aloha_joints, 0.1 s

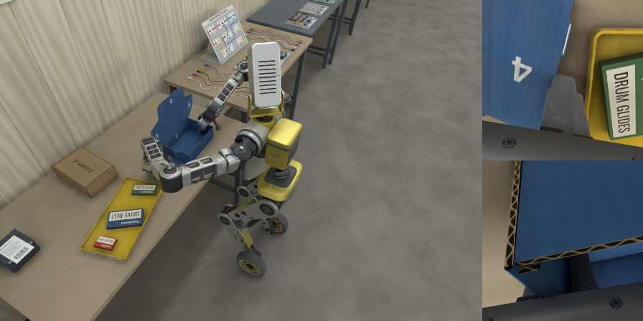R joints 98 29 -112 115 -120 68 -87, 454 -74 24, 45 4 -89, -5 100 1, 13. L joints 104 64 -113 101 -86 80 -142, 436 334 42, 0 1 -100, -5 100 1, 0. Torso joints 319. Base. Camera -373 1042 1199, 31 -62 -72, -88 -47 3
[1.820, 1.112, -1.965, 1.763, -1.499, 1.392, -2.473, 0.00, 1.718, 0.507, -1.958, 2.013, -2.089, 1.195, -1.525, 0.12, 0.319, 0.000, 0.000, 0.000]

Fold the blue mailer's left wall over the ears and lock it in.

[1.843, 1.092, -1.940, 1.767, -1.468, 1.427, -2.454, 0.00, 1.698, 0.498, -1.978, 2.007, -2.138, 1.191, -1.497, 0.12, 0.319, 0.000, 0.000, 0.000]
